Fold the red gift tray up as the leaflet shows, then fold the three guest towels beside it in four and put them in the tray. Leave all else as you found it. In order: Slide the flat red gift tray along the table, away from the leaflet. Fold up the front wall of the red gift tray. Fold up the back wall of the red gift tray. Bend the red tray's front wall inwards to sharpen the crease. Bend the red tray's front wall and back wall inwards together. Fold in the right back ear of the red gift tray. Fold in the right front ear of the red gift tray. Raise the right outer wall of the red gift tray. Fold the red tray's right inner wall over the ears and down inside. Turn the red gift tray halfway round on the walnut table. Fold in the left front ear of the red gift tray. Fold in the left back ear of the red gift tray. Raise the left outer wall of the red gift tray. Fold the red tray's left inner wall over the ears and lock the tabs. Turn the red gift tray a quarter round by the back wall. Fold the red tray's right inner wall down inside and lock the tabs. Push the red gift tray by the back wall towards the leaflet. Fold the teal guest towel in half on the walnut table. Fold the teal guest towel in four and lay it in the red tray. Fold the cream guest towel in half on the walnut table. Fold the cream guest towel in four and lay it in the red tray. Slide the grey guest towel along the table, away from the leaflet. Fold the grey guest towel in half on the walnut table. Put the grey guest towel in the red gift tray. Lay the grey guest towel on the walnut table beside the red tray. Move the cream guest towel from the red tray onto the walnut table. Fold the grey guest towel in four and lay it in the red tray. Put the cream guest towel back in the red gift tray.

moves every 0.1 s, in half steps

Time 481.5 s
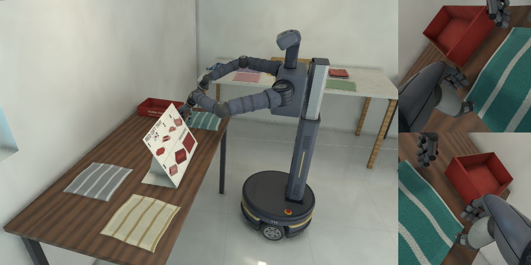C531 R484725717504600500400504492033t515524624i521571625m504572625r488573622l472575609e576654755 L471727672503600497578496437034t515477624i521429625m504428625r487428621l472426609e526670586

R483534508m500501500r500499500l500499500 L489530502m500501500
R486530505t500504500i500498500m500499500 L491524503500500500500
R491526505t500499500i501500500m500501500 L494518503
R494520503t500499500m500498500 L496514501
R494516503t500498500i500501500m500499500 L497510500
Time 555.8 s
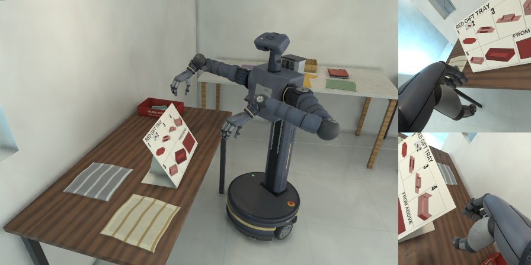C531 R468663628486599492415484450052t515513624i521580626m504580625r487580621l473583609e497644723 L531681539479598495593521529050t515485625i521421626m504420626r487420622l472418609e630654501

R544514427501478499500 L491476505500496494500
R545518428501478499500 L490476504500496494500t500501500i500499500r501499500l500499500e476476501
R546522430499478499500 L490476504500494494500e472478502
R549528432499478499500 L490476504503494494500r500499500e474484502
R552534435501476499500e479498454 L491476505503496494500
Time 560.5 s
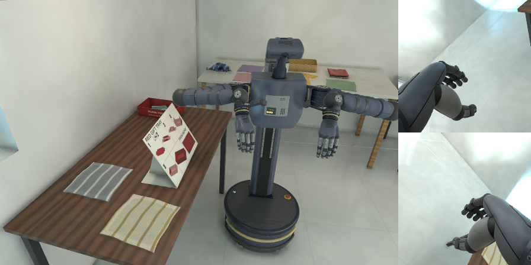C531 R546673497501599486508486401052t515513624i521580626m504580625r487580621l473583609e472643568 L620672486495599487537514592051t515486625i521420626m504420626r487419622l472417609e710647529

B542500500
B547500500
B551500500
B554500500
B558500500
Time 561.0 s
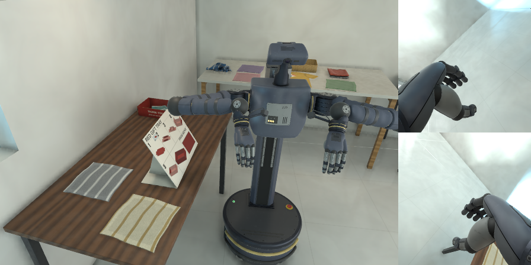C531 R542673471501599486508486401052t515513624i521580626m504580625r487580621l473583609e469643542 L616673459495599487537514592051t515486625i521420626m504420626r487419622l472417609e706647503

B562500500
B564500500
B567500500
B569500499
B571500499
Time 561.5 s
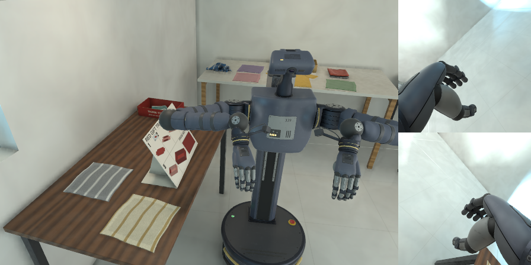C531 R536673436501599486508486401052t515513624i521580626m504580625r487580621l473583609e463643508 L610673424495599487537514592051t515486625i521420626m504420626r487419622l472417609e701647469

B573500500
B575500500
B575500500
B575500500
B575500500
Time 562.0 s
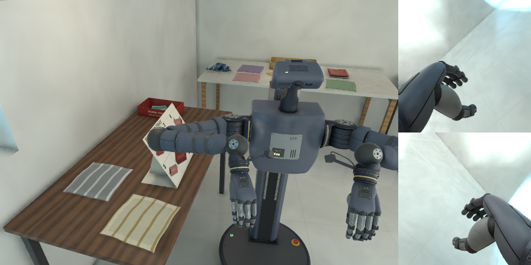C531 R530673396501599486508486401052t515513624i521580626m504580625r487580621l473583609e457643468 L604673384495599487537514592051t515486625i521420626m504420626r487419622l472417609e695647429

B575500500
B575500500
B574500500
B572500500
B570500500
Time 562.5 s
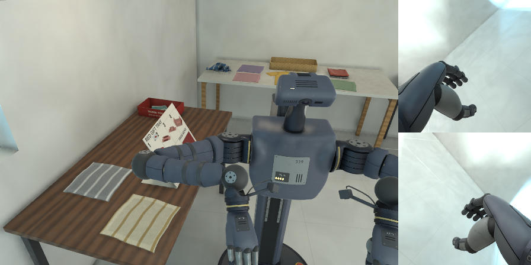C531 R524673357501599486508486401052t515513624i521580626m504580625r487580621l473583609e451643429 L598673345495599487537514592051t515486625i521420626m504420626r487419622l472417609e689647390

B568500500
B566500500
B563500500
B560500500
B557500500
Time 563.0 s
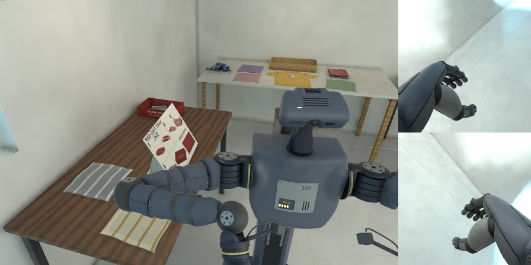C531 R519673323501599486508486401052t515513624i521580626m504580625r487580621l473583609e446643395 L593673311495599487537514592051t515486625i521420626m504420626r487419622l472417609e683647355

B553500500
B548500500
B544500499
R500498503 B540500499
B535500500
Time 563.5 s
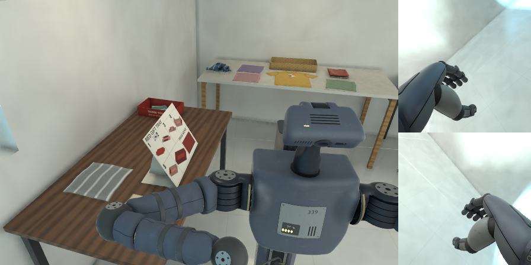C531 R515673299501599486508486401052t515513624i521580626m504580625r487580621l473583609e442643370 L589673287495599487537514592051t515486625i521420626m504420626r487419622l472417609e679647330

B530500500
B526500500
B521500500
B515500500
B509500500
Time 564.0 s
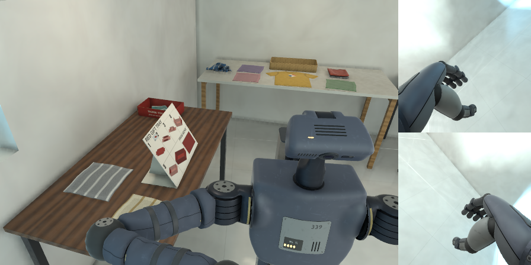C531 R513673287501599486508486401052t515513624i521580626m504580625r487580621l473583609e440643357 L587673276495599487537514592051t515486625i521420626m504420626r487419622l472417609e677647317

B504500500
B501500498
B500500493
B500500486
B500500480
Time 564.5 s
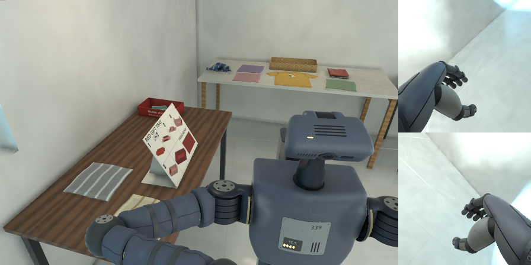C531 R510673289501599486505486401052t515513624i521580626m504580625r487580621l473583609e439643358 L584673275494599487540514591051t515486625i521420626m504420626r487419622l472417609e675647314

L497500500 B500500474
R499500501 B500500468
B500500461
R499500501 B500500456
B500500451
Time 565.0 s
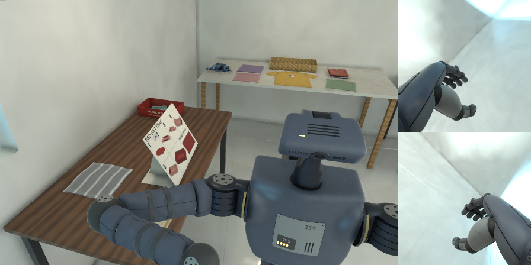C531 R494673298499599486491486401052t515513624i521580626m504580625r487580621l473583609e434643375 L566673274493599488552514585051t515486625i521420626m504420626r487419622l472417609e663647301

L497500500 B500500447
B500500442
R499500501 B500500437
B500500432
B500500429
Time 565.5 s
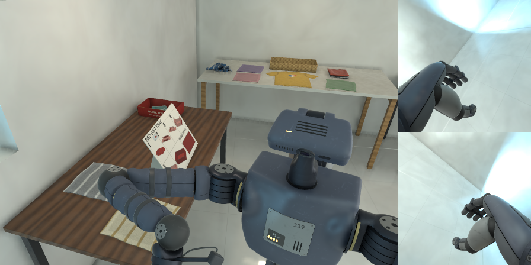C531 R472673318496599487469486406052t515513624i521580626m504580625r487580621l473583609e431643407 L535673279490599490570514570051t515486625i521420626m504420626r487419622l472417609e638647283

B500500426
B500500423
B500500419
B500500417
B500500416
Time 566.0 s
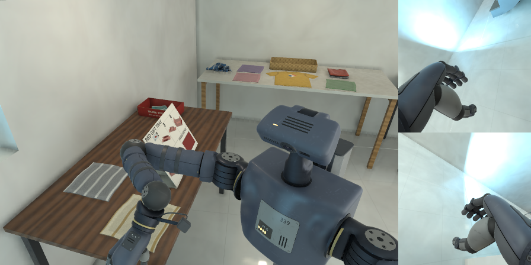C531 R451673351492599488443486419052t515513624i521580626m504580625r487580621l473583609e438643447 L500673294488599493587514547051t515486625i521420626m504420626r487419622l472417609e600647269

B500500415
R501498501 B500500414
B500500413
B500500413
B500500413
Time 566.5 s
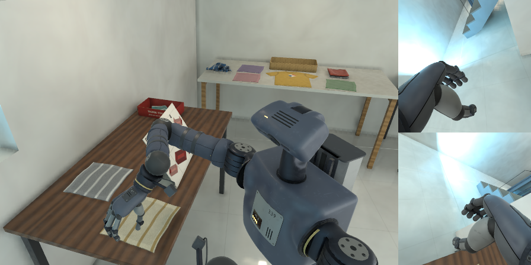C531 R440673391489599492420486442052t515513624i521580626m504580625r487580621l473583609e458643486 L469673322486599497598514517051t515486625i521420626m504420626r487419622l472417609e555647266

B500500414
B500500416
B500500418
B500500421
B500500423
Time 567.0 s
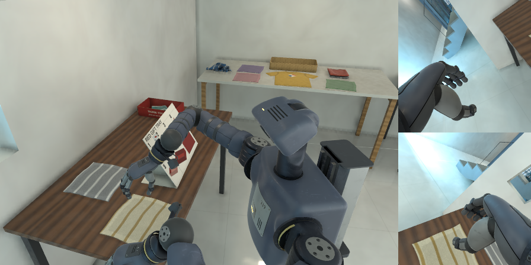C531 R443673431487599495406486468052t515513624i521580626m504580625r487580621l473583609e488643517 L449673356486599502598514486051t515486625i521420626m504420626r487419622l472417609e514647277

B500500426
B500500430
B500500434
B500500438
B500500443
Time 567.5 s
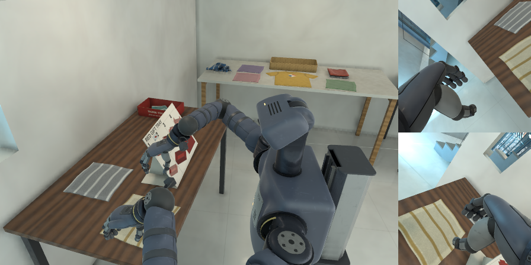C531 R453673462486599499401486493052t515513624i521580626m504580625r487580621l473583609e520643534 L441673388487599505592514462051t515486625i521420626m504420626r487419622l472417609e483647296

B500500448
R499500499 B500500453
B500500458
B500500464
R500500497 B500500470
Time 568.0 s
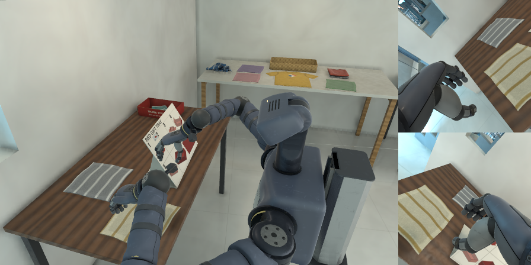C531 R464673480486599501401486509052t515513624i521580626m504580625r487580621l473583609e542643540 L440673409488599507584514448051t515486625i521420626m504420626r487419622l472417609e466647312

L500500497 B500500476
B500500481
B500500488
R499500499 B500500494
L500500497
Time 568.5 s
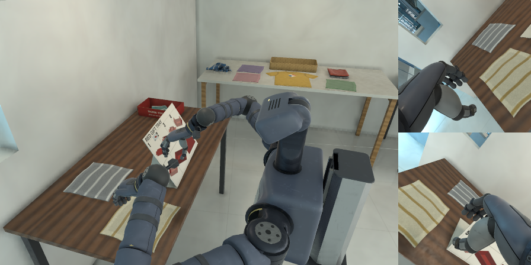C531 R468673485486599502402486514052t515513624i521580626m504580625r487580621l473583609e551643541 L440673415488599508582514444051t515486625i521420626m504420626r487419622l472417609e461647318

L500500497
hold
hold
R469528502500498497500 L476528525499502499500
R435558503500494497500r500501500 L453558546497504497500
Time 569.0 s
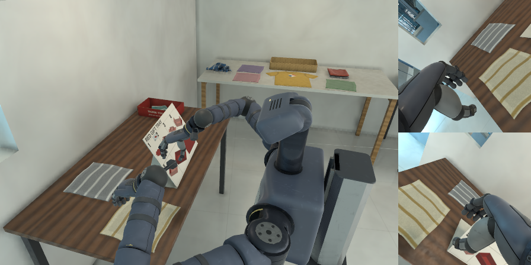C531 R464677484487599502402487513052t515513624i521580626m504580625r487580621l473583609e549644541 L438676418489599507581513443051t515486625i521420626m504420626r487419622l472417609e460648319

R421572506499494496500 L440572556496504496500
R423568506499494496500 L441570552497504497500
R430562505500494497500 L449562548499504499500
R438560503500494497500e458524481 L454560545499502499500
R439560505500494497500e460520480 L455558542497502497500
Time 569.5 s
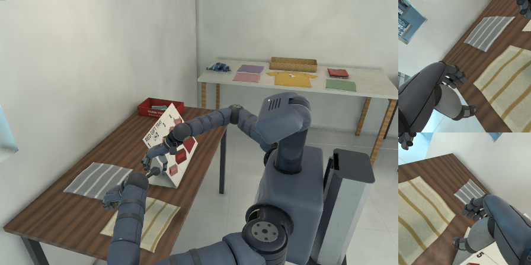C531 R445694486492600501401492507052t515513624i521580626m504580625r487581621l473583609e536652536 L423694431493600505580509440051t515486625i521420626m504420626r487419622l472417609e454656332

R440558506500494497500 L455558542497504497500t500501500m500499500
R443556506502494496500 L456556538499504496500e492518538
R449552504500494497500m500501500l500501500 L461554534500504497500
R453552503500494497500 L465552530499504499500
R456550503499494496500 L465550527497504497500
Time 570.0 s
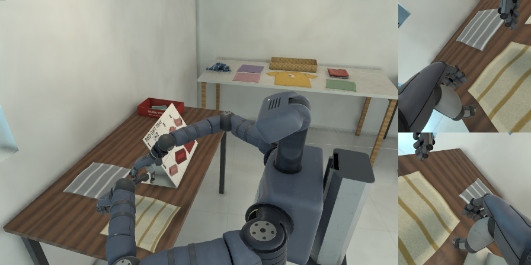C531 R430709487496600500400496501052t515513624i521580626m504581625r487581621l473583609e526658530 L412709440497600503578504437053t515487625i521420626m504419626r487419622l472417609e452662343

R457548504499494496500 L465548524497504497500
R462546506500494497500 L468546521497504497500
R467544503500494497500 L471546516
R470542503500494497500m500499500l500499500 L474542513499502499500
R474542505500496497500 L476542509499502499500
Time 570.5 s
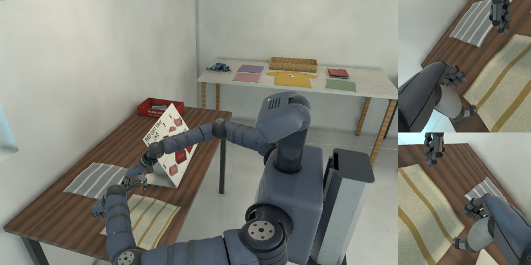C531 R422720488500600500400500496052t515513624i521580626m504581625r487581621l473583609e519664524 L405720445500600500576501435053t515487625i521420626m504419626r487419622l472417609e452667353

R477540505t500501500i500499500m499500500r500499500 L477540508t500499500i500501500m500501500
R479538506m500499500 L479538506
R481534506501500501500l500499500e485512484 L481536506r500501500l500501500
R487530504 L486530502e499510517
R491524505 L491526503e501506510
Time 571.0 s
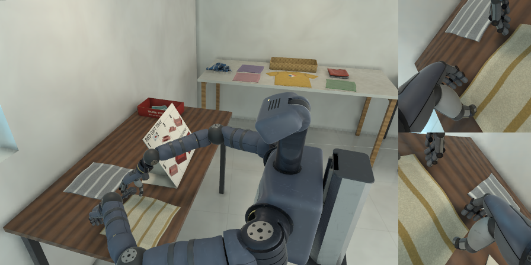C531 R416731489500600500400500495050t515514624i521579626m504579625r487580621l473582609e515668519 L399731446500600500576500435051t515486625i521421626m504420626r487420622l472418609e452672358

R494520503 L493518501
R496516501 L496516501
R497514500 L497512500
R499510501 L499510501
R500508500 L500508500
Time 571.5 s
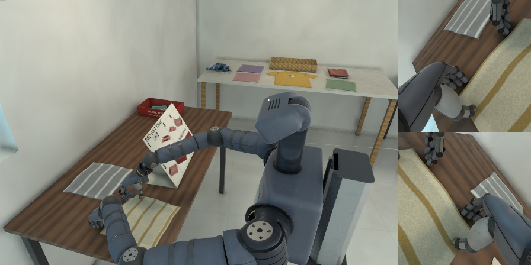C531 R415735490500600500400500495051t515514624i521579626m504579625r487580621l473582609e514671517 L398735447500600500576500435051t515487625i521421626m504420626r487420622l472418609e453674359

R500506500 L500506500
R500506500 L500506500t501499500
Rt500501500
hold
Lt501498500
Rr500497500l500497500 Lt501499500m500501500r500503500l500503500
R501506501t500507500i500496500m500498500r500493500l500494500 Lt501493499i500504499m500502499r500506500l500506500
Rt500502500i500498500r500498500l500499500 Lt501497500i500502500m500502500r500502500l500501500
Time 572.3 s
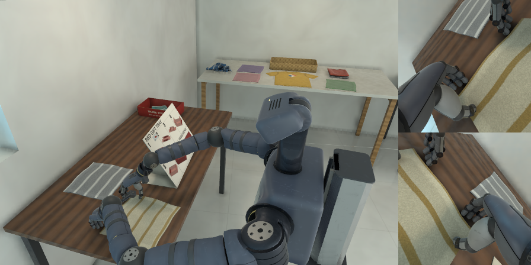C531 R416735490500600500400500495048t515515624i521577626m504578625r487576621l473578609e514671517 L398735446500600500576500435047t515484624i521423625m504422625r487424622l472422609e453674360

Rt501510499i500495499m500497500r500496500l500496500 Lt501491499i500504499m500503499r500504500l500503500
Rt501519497i500491498m500495499r500497500l500496500 Lt501485498i500507499m500505499r500503500l500503500
Rt502527494i500486498m500493499r500496500 L500506500t502477495i500512498m500507498r500504500
Rt502520495i500489498m500493499r500495500l500496500 L501504499t502479495i500511498m500507499r500504500l501504500
R503504500t501510498i500493499m500494499r500494500l500495500 Lt501485497i500509499m500507500r500505500l501505500
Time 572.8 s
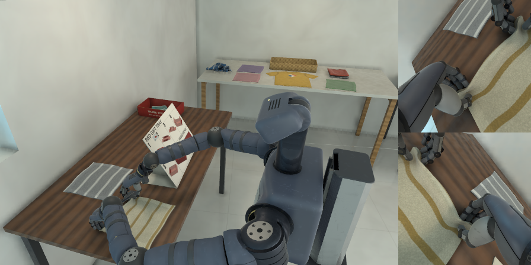C531 R416735490500600500400500495012t517540620i521564623m504570624r487571621l473573609e514671517 L399735446500600500576500435014t517462620i521435623m504430624r487429622l472427610e453674359

Rt499499501i500498500m500496500r500493500l500493500 L500502497t500497500i500504500r500506500l500506500
R503500500t499494503i500500501r500494500l500494500 Lt499504502i500501501r500506500l500506500
Rt499493503r500496500l500495500 L501500499t499507503m500502501r500506500l500506500
Rt499493503i500501501m500499501r500497500 Lt499507503i500500501
Rt499494502r500498500l500498500 Lt499506503i500499501r500503500l500503500
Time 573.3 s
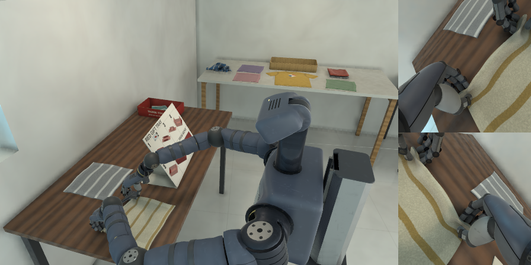C531 R416735490500600500400500495015t516535622i521564625m504567625r487563621l472565609e514671518 L399735446500600500576500435014t516464622i521437624m504434625r487437622l472435610e453674359

Rt499494502i500501501r500499500 Lt500506502r500501500l500501500
R501504501t500492501i500503500m500502500r500504500l500504500 L501502499t500508501i500496500m500498500r500496500l500496500
Rt500489501i500506500m500504500r500508500l500508500 Lt500511501i500494500m500495500r500492500l500492500
R501504501t500489501m500504500r500508500l500509500 Lt500511501i500494500r500491500l500491500
Rt499490502 L500504500t500510502i500496501
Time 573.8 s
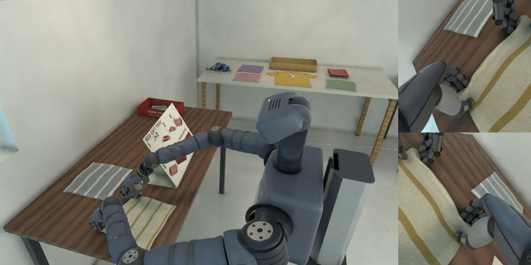C531 R416735490500600500400500495028t515527623i521570625m504570625r487570621l472572609e514671518 L399735446500600500576500435028t515473623i521430625m504430625r487430622l472428610e453674359

Rt499491502 Lt500508501
R503504500t500500501m500499500r500495500l500495500 Lt500499500r500505500l500505500
Rt501509499i500496500m500498500 L501506499t500492499i500503499m500502500
Rt502516496i500493499m500496499 Lt501486497i500506498m500504499
Rt502517495i500492498m500495498r500498500l500498500 Lt502483496i500508498m500505499
